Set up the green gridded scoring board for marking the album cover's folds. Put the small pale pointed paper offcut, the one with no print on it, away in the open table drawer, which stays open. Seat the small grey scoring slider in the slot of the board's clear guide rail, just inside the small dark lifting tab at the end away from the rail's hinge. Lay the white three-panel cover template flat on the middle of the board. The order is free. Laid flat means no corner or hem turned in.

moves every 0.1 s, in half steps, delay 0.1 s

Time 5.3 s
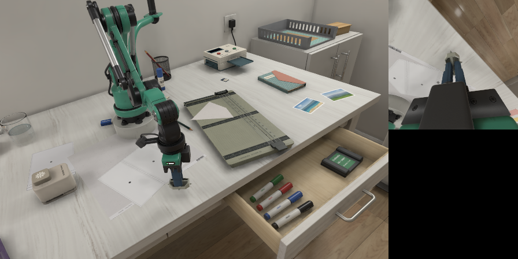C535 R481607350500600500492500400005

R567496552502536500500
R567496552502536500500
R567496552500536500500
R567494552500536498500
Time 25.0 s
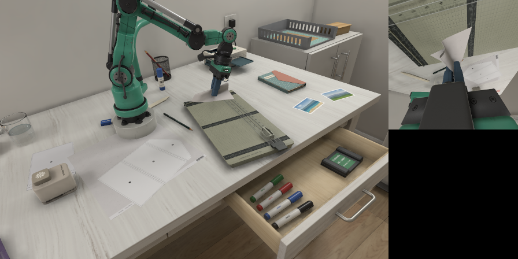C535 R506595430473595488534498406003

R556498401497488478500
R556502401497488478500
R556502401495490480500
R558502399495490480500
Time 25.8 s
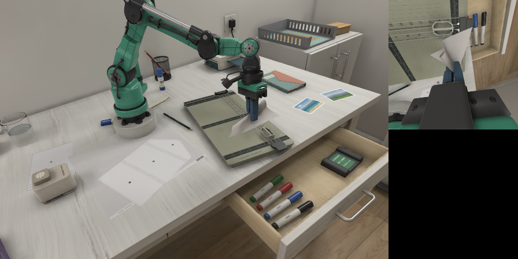C535 R531595387506598483546482413003

R556502401495490480500
R558506401497488478500
R555518405497488478500
R540550426497492484500
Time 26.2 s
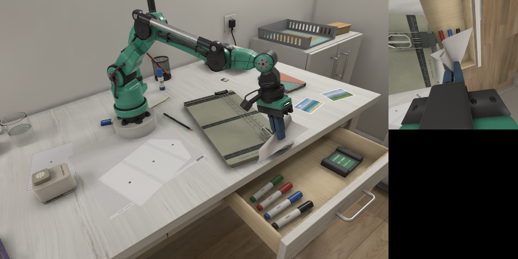C535 R544597364524595482550472418003

R527582453497496490500
R513600477
R504606492
R500600498
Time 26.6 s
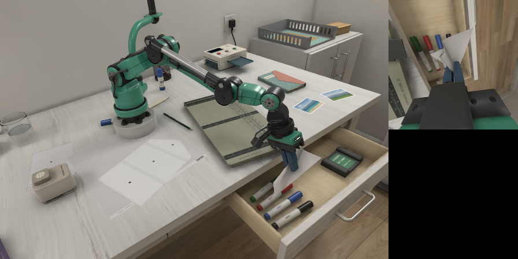C535 R548614357529594481550469419003

R500592500
R500570500
R500550500
R500526500
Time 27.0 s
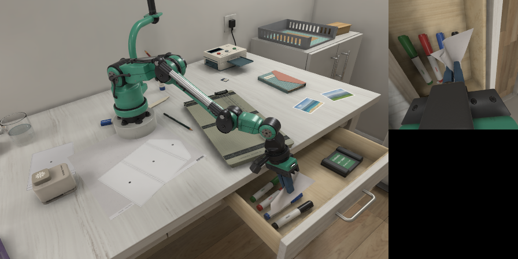C535 R548632357529594481550469419003

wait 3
R500500500500500500538
hold
hold
R500498500
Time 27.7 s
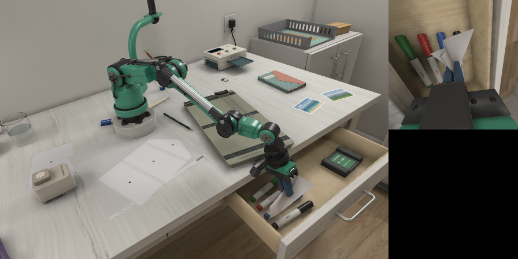C535 R548634357529594481550469419003

hold
hold
hold
hold
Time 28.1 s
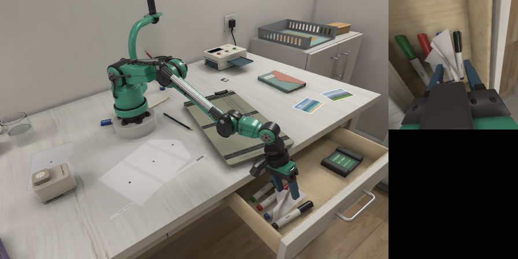C535 R548634357529594481550469419041

hold
hold
R500472500
R500442500
R500418500
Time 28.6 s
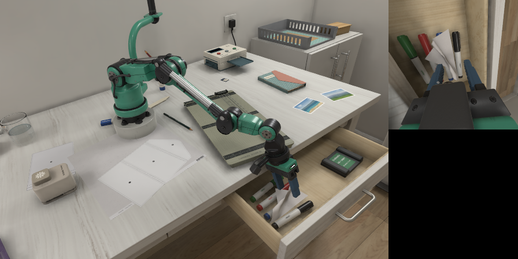C535 R548630357529594481550469419041

R496408500
R480414499502506502500
R460432496504514506496
R440458493508522508500
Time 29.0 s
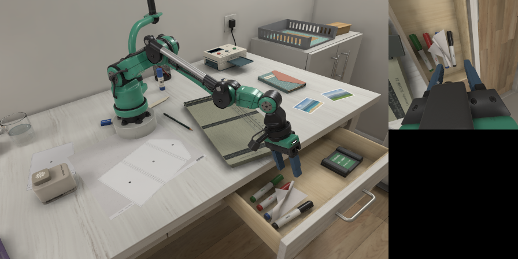C535 R545612357527595481548470417041

R426482490509528513493
R418494489509532515500
R414498489509534515497
R414500489509532515500
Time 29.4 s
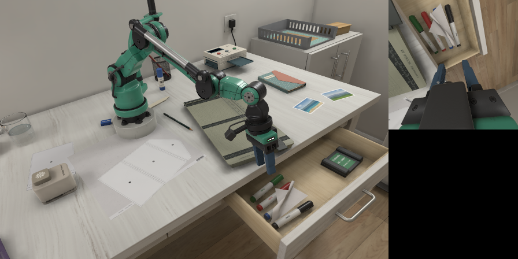C535 R526607355512598483528481406031

R414498489509532515500
R412498491509532515500
R414498491509532513495
R414498491509532515500
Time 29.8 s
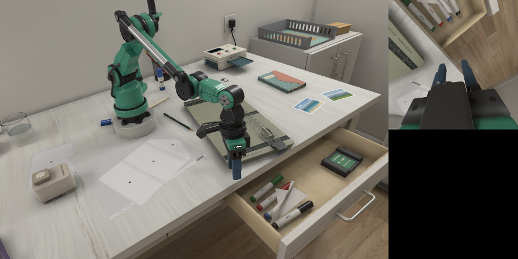C535 R510607353501599488509488401026

R416496491509532515497
R416496491509532515500
R416498491509532515497
R416498491509532515500
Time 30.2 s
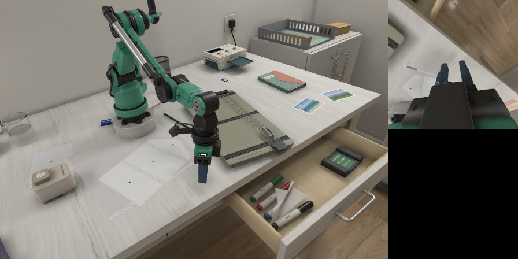C535 R489606350487599498482495402020

R416496493509532513500
R414496493509532515500
R416496493509532515495
R416496491509532515500
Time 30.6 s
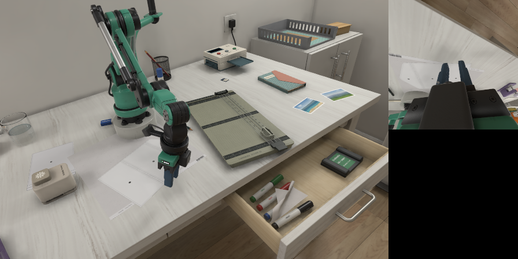C535 R470606349478597509459499409015

R420500492509532513500
R436520494507524510500
R452542495506518508500
R476550499
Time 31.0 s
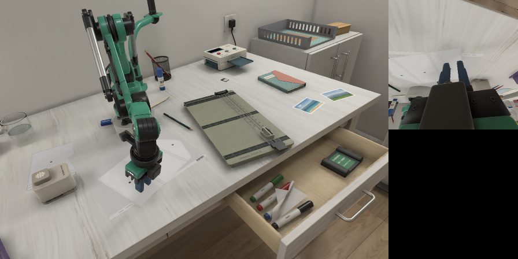C535 R457608348473595518444500417015

R494548500502502502500
R500536500
R500522500
R500512500
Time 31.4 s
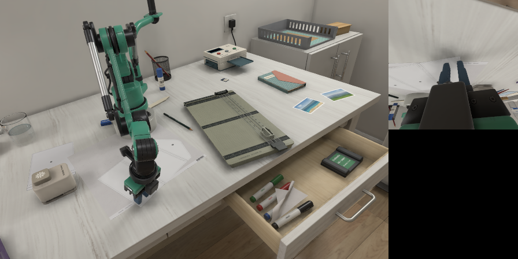C535 R455618347472594520442500419015

R500506498
R500504500
R500502500
hold
